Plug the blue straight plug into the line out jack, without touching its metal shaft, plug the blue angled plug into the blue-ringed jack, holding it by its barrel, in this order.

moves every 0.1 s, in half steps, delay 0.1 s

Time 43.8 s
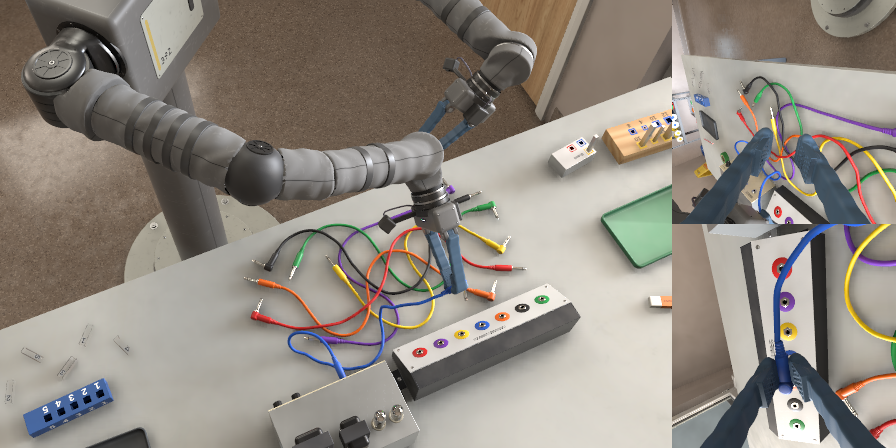C561 R561823392532566432468575558011e470746410 L541812463437568462570571511024e523760546

R523528477
R509520486
hold
hold
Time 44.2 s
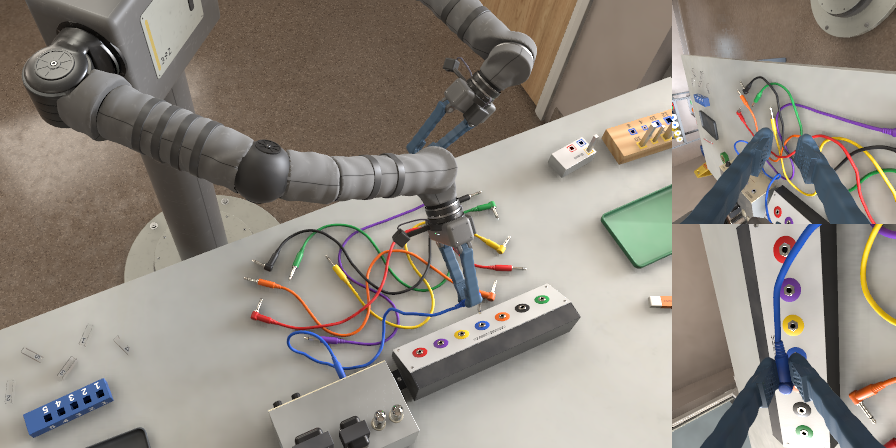C561 R565827389532565432468576557011e471751411 L541812463437568462570571511024e523760546

R500502498
hold
hold
R502506496
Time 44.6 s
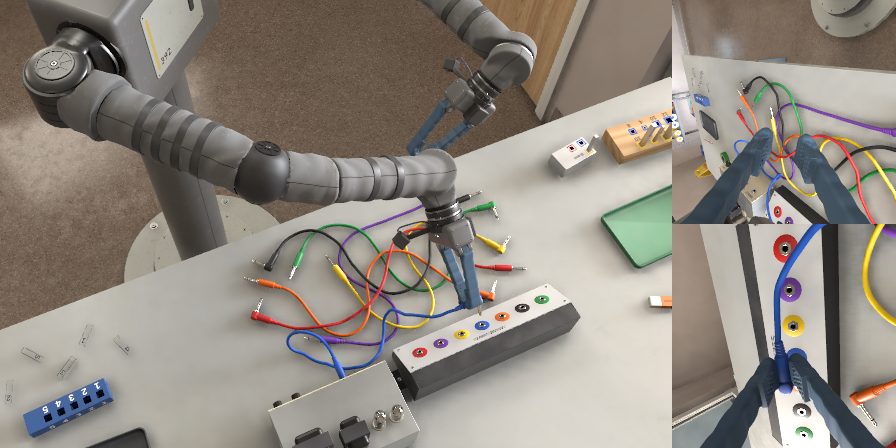C561 R565827388533565432468576557011e471751411 L541812463437568462570571511024e523760546

R504512492500500502500
R504516490
R506518488
R506516488
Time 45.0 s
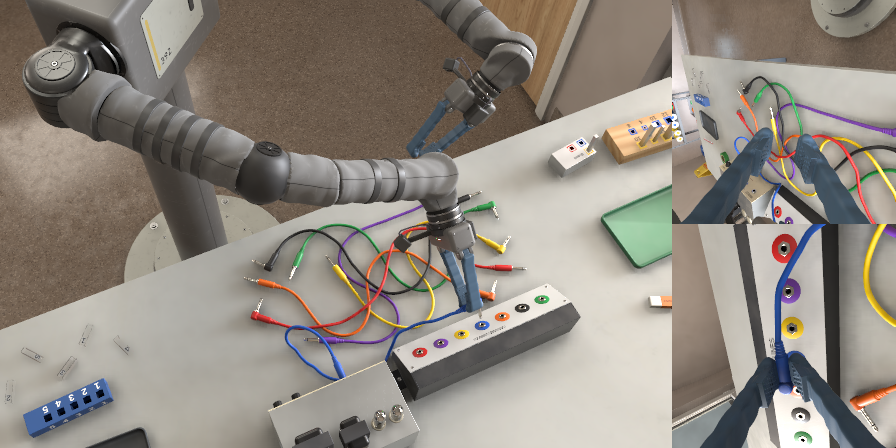C561 R566829387532566432468575557011e471753412 L541812463437568462570571511024e523760546

R505516486
R504518488
R504518488
hold
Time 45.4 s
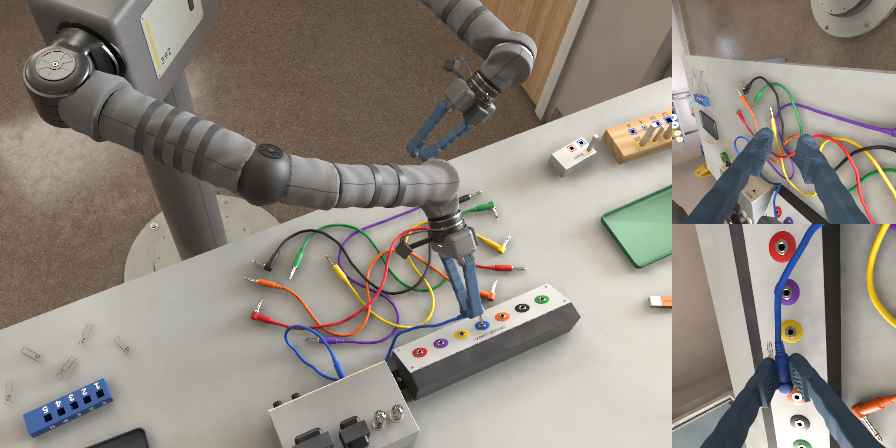C561 R566832385532566432468575557011e471755413 L541812463437568462570571511024e523760546

hold
hold
hold
R502508494
R504514490
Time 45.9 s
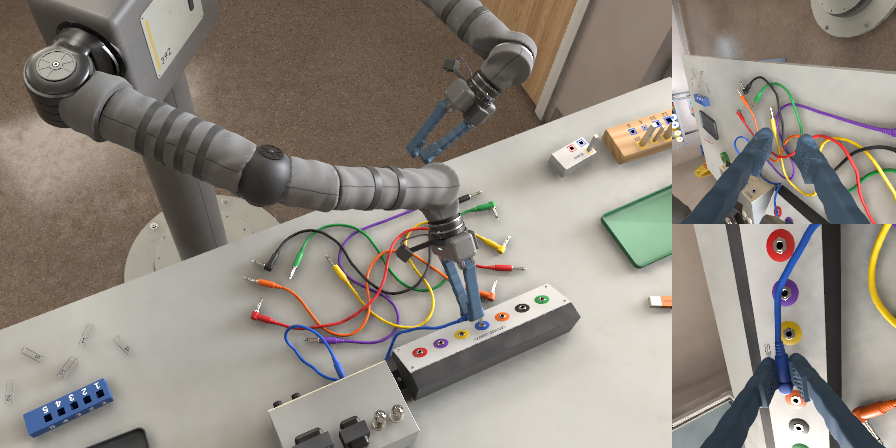C561 R567833384532566432468575557011e471756413 L541812463437568462570571511024e523760546

R506520488
R507522486
R507526484
R507526484
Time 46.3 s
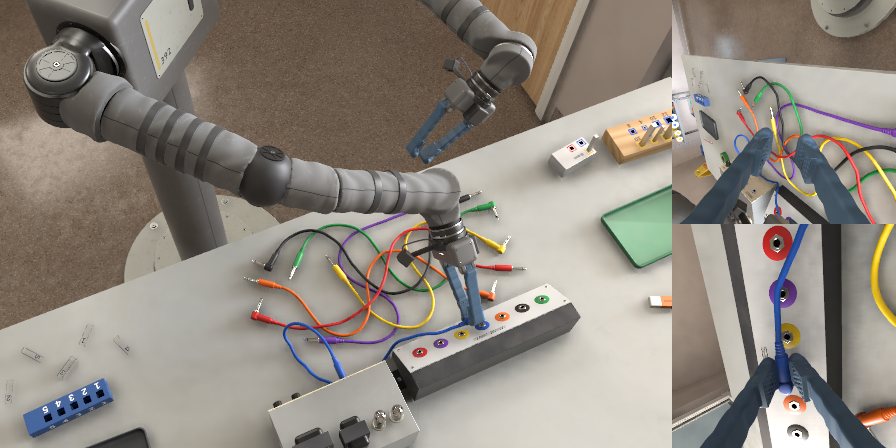C561 R567835383532566432468575557011e471759415 L541811463437568462570571511024e523760546

R507528482
R509530482
hold
hold
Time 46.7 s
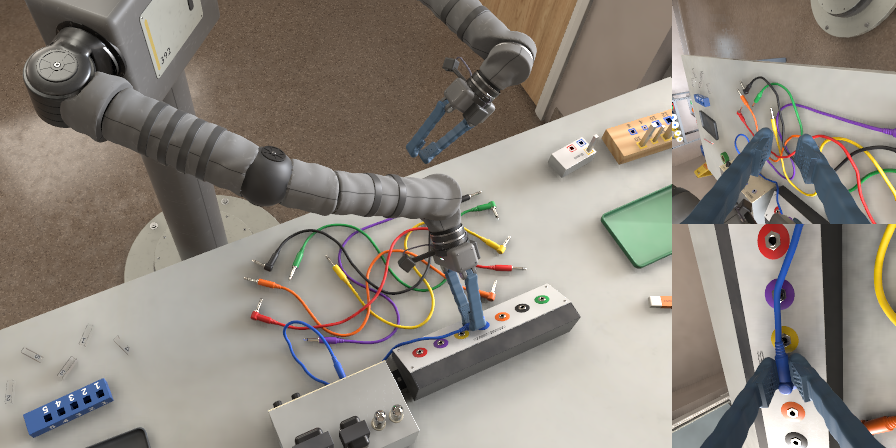C561 R568837382532566432468575557011e471762417 L541811463437568462570571511024e523760546

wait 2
R504512492
R502506496
R500500500
R500498502
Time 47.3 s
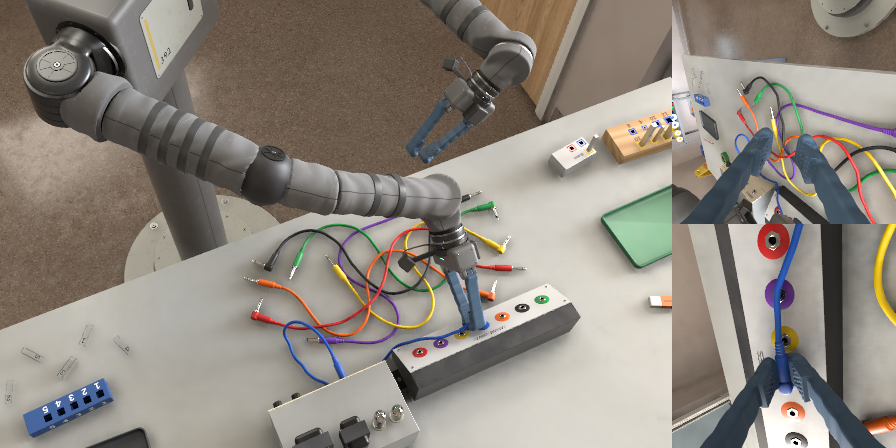C561 R568837382532566432468575557011e471761416 L541811463437568462570571511024e523760546

R500496502
R500496502502500500500
hold
hold
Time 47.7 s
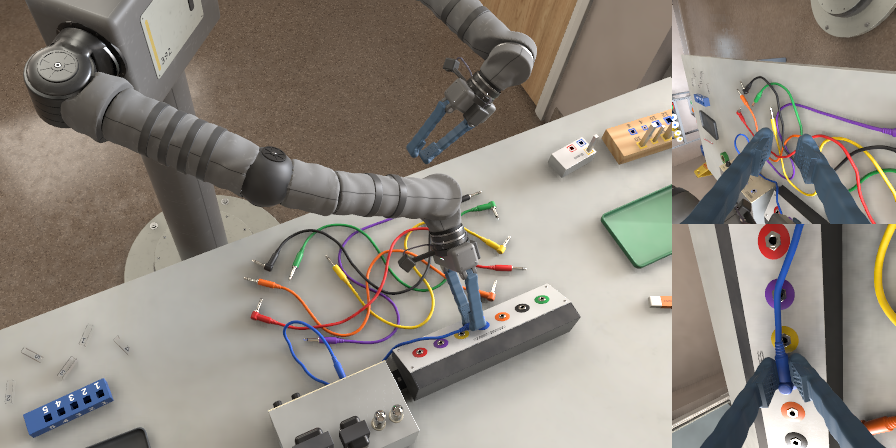C561 R568837382532566432468575558011e471761416 L541812463437568462570571511024e523760546

hold
R500500500500500500500
hold
hold
hold
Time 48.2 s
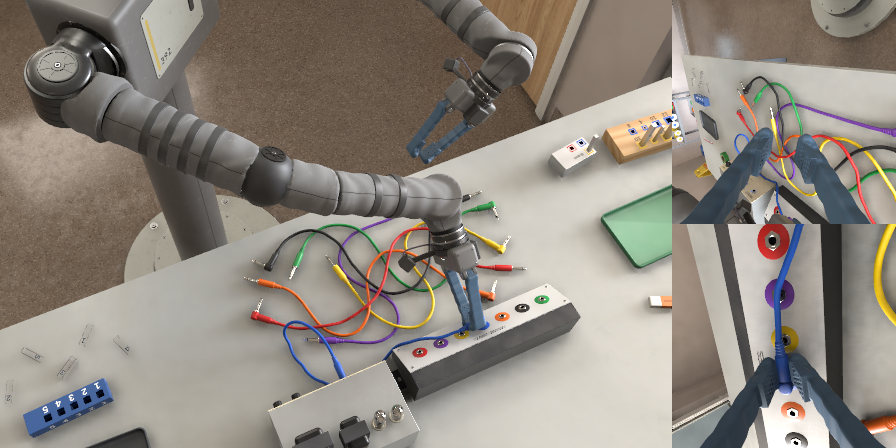C561 R568837382531566432468575558011e471761416 L541812463437568462570571511024e523760546

R500500500500500500510
R500500500500500500509
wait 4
R498494506500500500506
R493480518
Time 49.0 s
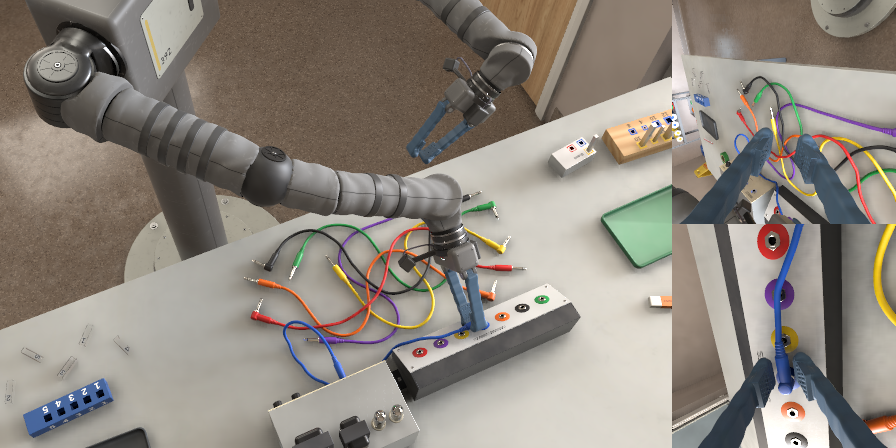C561 R568837382531566432468575558020e471761416 L541812463437568462570571511024e523760546

R485460531500500500530
R473438537
R465420533
R461406522
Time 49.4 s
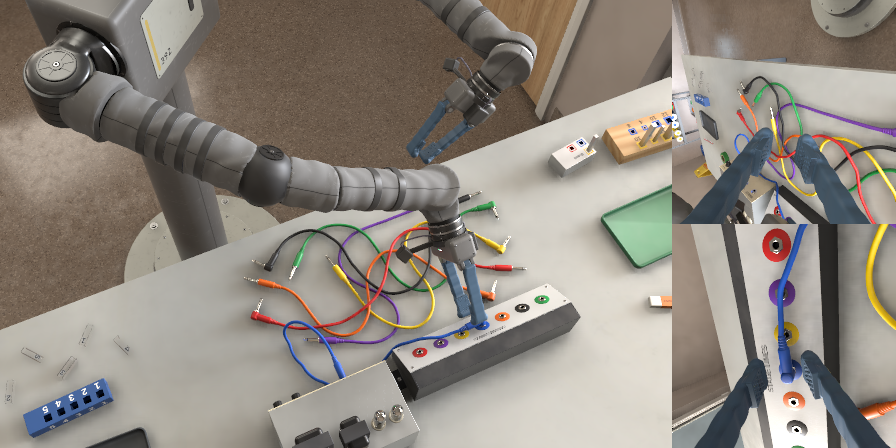C561 R565831386532566432468575558050e470752411 L541812463437568462570571511024e523760546

R462404509
R468410501
R472424495
R478438495
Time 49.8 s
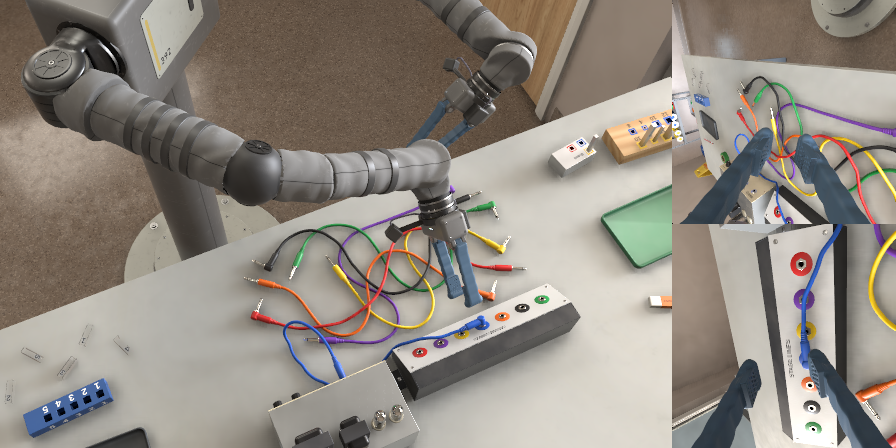C561 R560816388532566432468575558050e467739404 L541812463437568462570571511024e523760546

R484456495
hold
R496488498
hold
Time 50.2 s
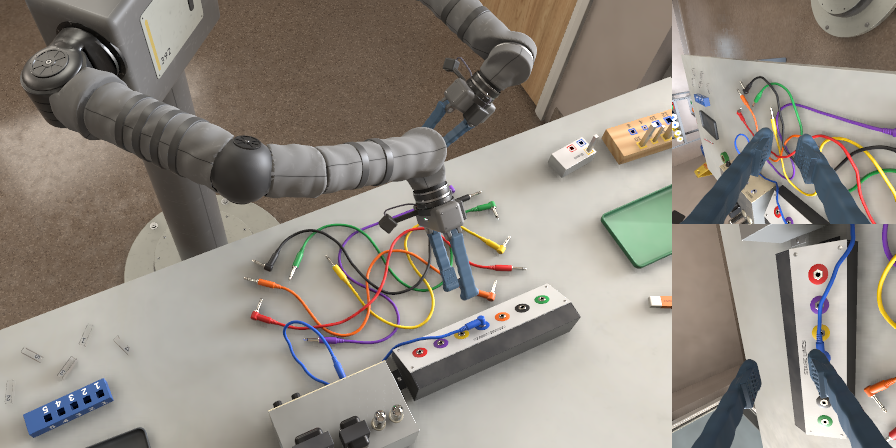C561 R557809387532566432468575558050e465734402 L541812463437568462570571511024e523760546

hold
hold
R482510509512510494500
R461520520524520489500
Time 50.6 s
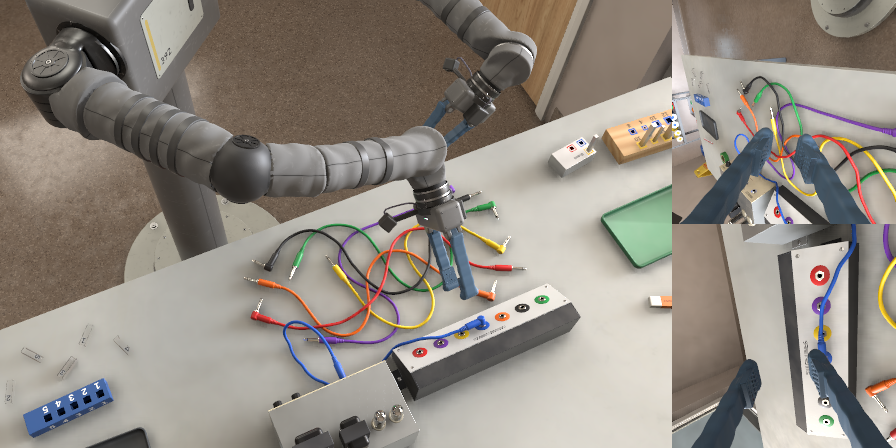C561 R557809387531567432469574559050e465734402 L541812463437568462570571511024e523760546

R435534531539534482500
R417542537549544478500
R408548544555554478500
R402550548559560480500
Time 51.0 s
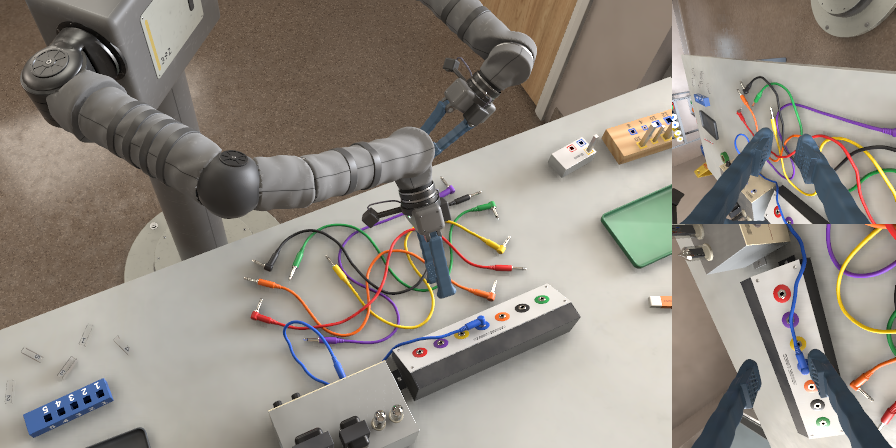C561 R545815393526578444491560579050e459736392 L541812463437568462570571511024e523760547

R402550550559564484500
R400550550557566486500
R400550548554568490500
R398550550554570494500
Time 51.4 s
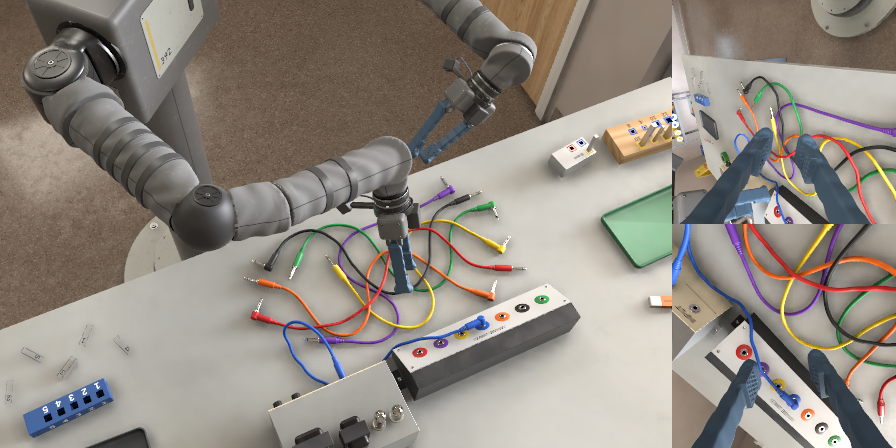C561 R530823400517591463525532591050e450742382 L541812463437568462570571511024e523760547

R398550550552572498500
R398550550550572502500
R400552548548574508500
R404558546544572510500
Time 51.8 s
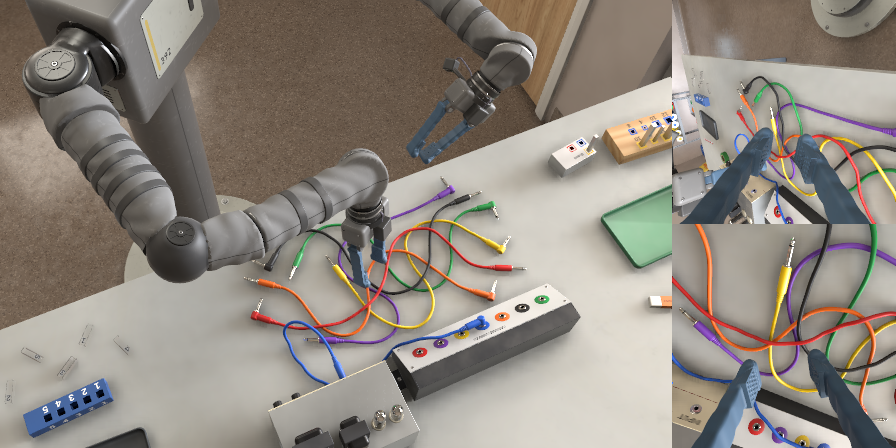C561 R514831408507599485560508580050e440752374 L541812463437568462570571511024e523760547

R417570539534556511500
R435582533522538507500
R459584522
R476580511506508502500
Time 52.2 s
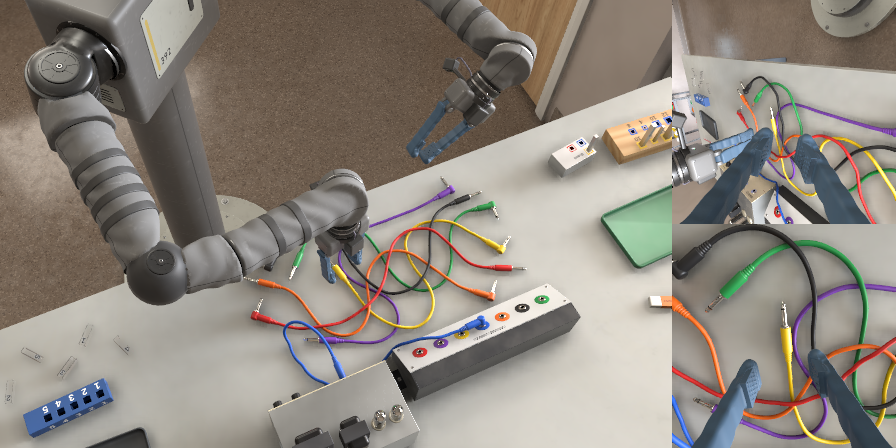C561 R502843414501600499578500562050e432762371 L541812463437568462570571511024e523760547

R490564504
R496550500
R494530492500492500500
R487514482500486500500
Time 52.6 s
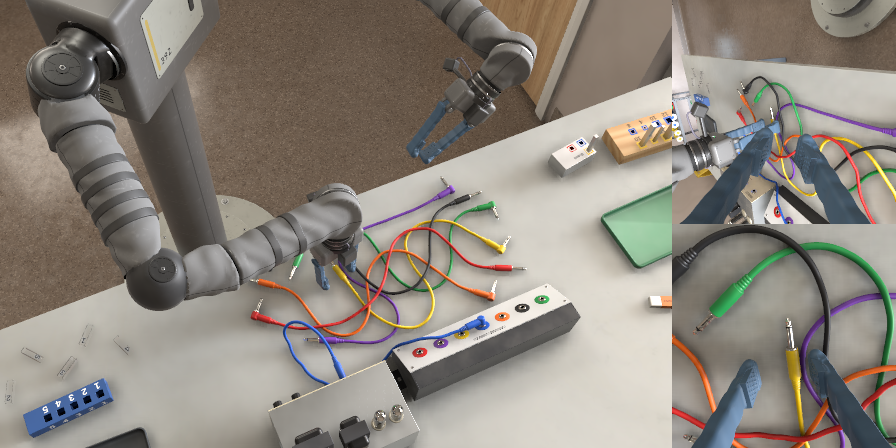C561 R501852414500600500578500562050e431767372 L541812463437568462570571511024e523760546

R483504473500480500500
R479502467500478500500
R479502465500476500500
R479498467500478500500
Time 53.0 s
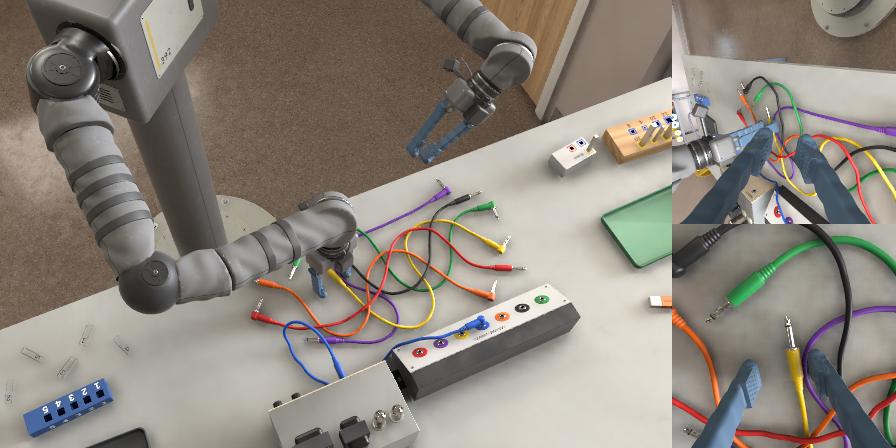C561 R498852409500600500571500570051e428766369 L541812463437568462570571511024e523760546

R485482479500484500500
R494462490
R502432500
R504410502
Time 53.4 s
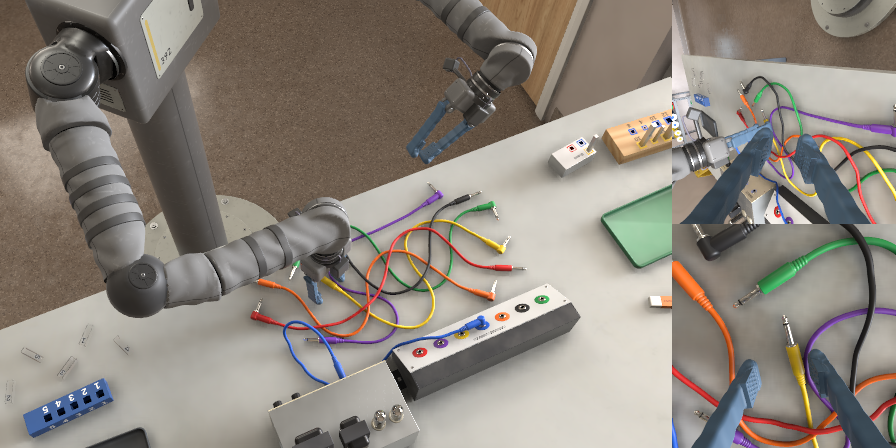C561 R496847407501600500566499575050e425762367 L541812463437568462570571511024e523760546

R506396502
R504394504
R504404506
R504416504
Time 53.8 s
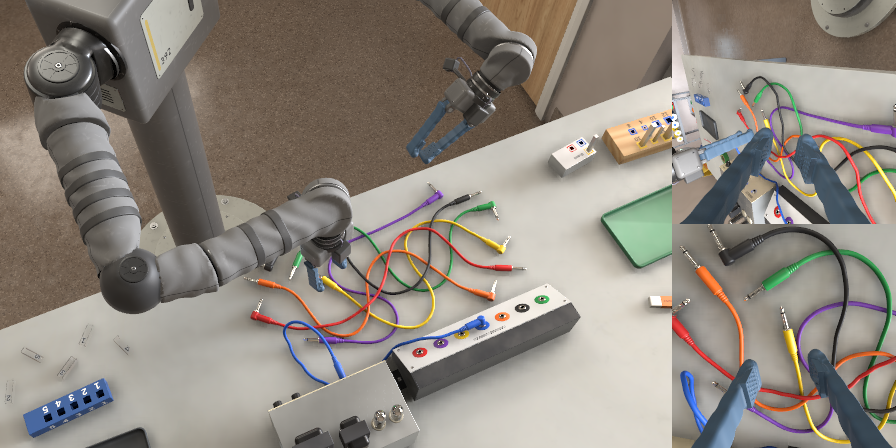C561 R497831407501600500566499575050e425754366 L541812463437568462570571511024e523760546

R502432504
R502448502
R502468502
R500484500
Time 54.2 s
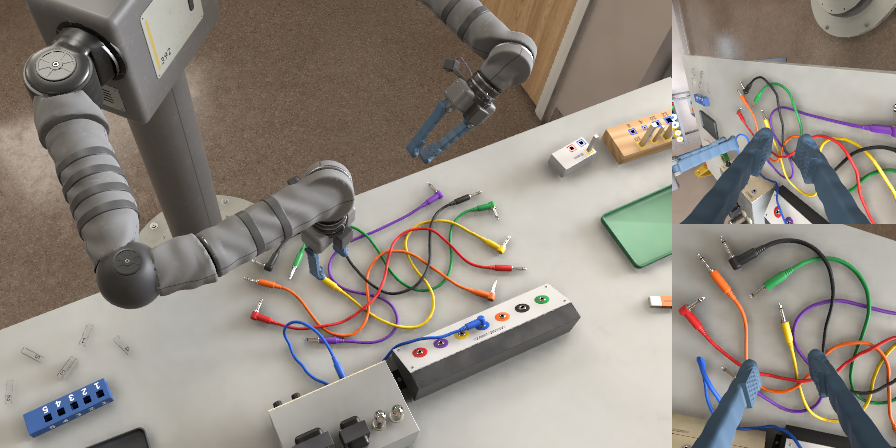C561 R498822408501600500566499575050e425750365 L541812463437568462570571511024e523760546

hold
hold
hold
hold
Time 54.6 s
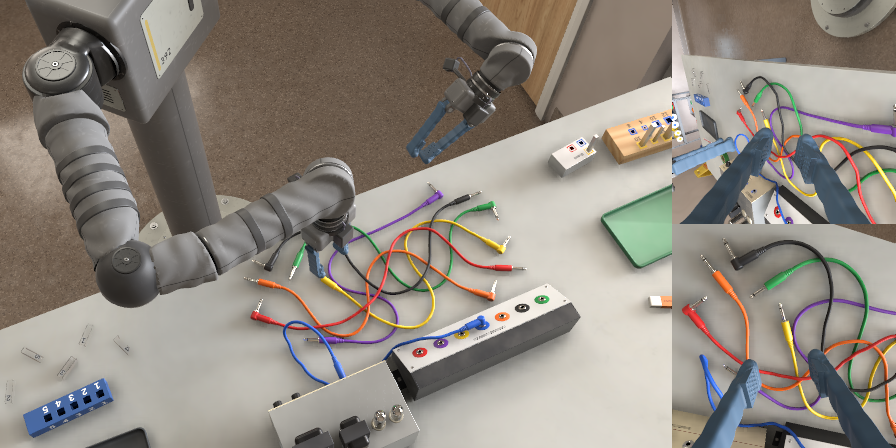C561 R498821408500600500566500575050e425749365 L541812463437568462570571511024e523760546

hold
hold
hold
hold
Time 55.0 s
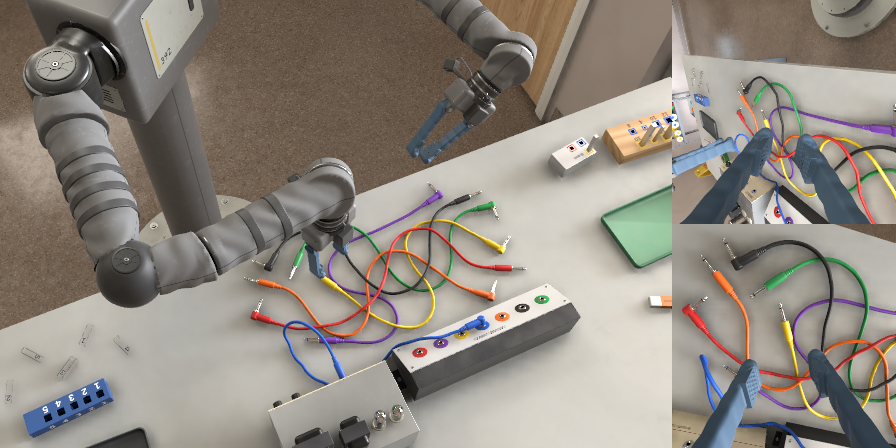C561 R498821408500600500566500575050e425749365 L541812463437568462570571511024e523760546

hold
hold
hold
hold
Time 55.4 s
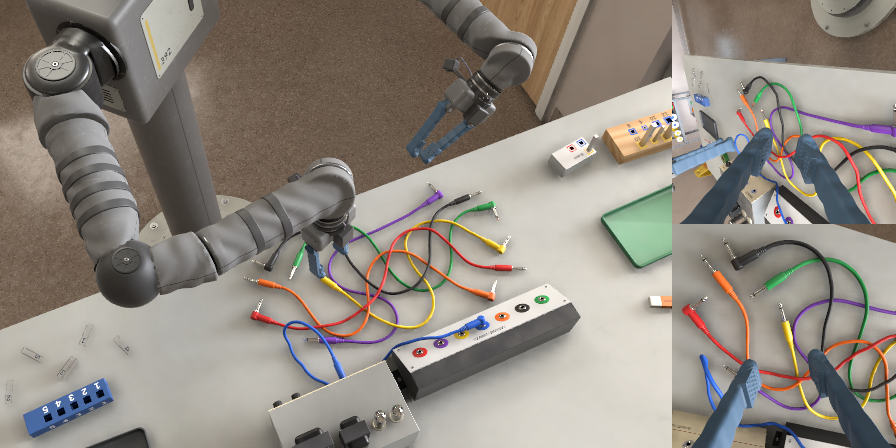C561 R498821408500600500566500575050e425749366 L541812463437568462570571511024e523760546

done
